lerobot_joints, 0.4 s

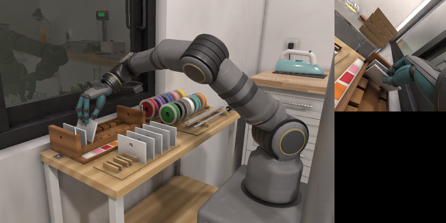R joints -47 44 -64 85 96 88 -106, 534 198 62, 8 33 -94, 20 92 34, 0, tips 13 31 105, 18 43 106, 4 45 105. Torso joints 423. Base. Camera -76 667 322, 55 -78 -30, -81 -58 2
{"j1.pos": -47.2, "j2.pos": 44.2, "j3.pos": -63.9, "j4.pos": 84.8, "j5.pos": 96.3, "j6.pos": 88.3, "j7.pos": -105.8, "grip.pos": 1, "thumb_x.pos": 13.2, "thumb_y.pos": 30.9, "thumb_z.pos": 104.9, "index_x.pos": 18.2, "index_y.pos": 43.1, "index_z.pos": 105.6, "middle_x.pos": 3.5, "middle_y.pos": 44.6, "middle_z.pos": 105.2, "t1.pos": 422.9, "forward.pos": 0.0, "left.pos": 0.0, "turn_left.pos": 0.0}

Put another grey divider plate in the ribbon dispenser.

{"j1.pos": -38.2, "j2.pos": 49.3, "j3.pos": -58.7, "j4.pos": 72.9, "j5.pos": 95.6, "j6.pos": 97.6, "j7.pos": -107.8, "grip.pos": 0, "thumb_x.pos": 15.2, "thumb_y.pos": 45.3, "thumb_z.pos": 100.0, "index_x.pos": 17.1, "index_y.pos": 33.8, "index_z.pos": 101.9, "middle_x.pos": 3.7, "middle_y.pos": 41.6, "middle_z.pos": 103.8, "t1.pos": 423.0, "forward.pos": -0.1, "left.pos": -0.1, "turn_left.pos": 0.0}
